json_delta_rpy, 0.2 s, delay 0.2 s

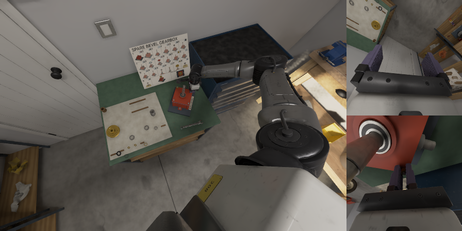R 445 -473 929, 0 0 -100, 81 -59 0, 12. L 486 395 1432, 0 0 -100, 0 100 0, 94. Base. Head -45 68. Camera 200 -40 1628, 26 -26 -93, -71 -71 0

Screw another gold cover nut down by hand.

{"right": {"rotation": {"roll": 0.0, "pitch": 0.0, "yaw": -22.2}, "grip": 0.07}}
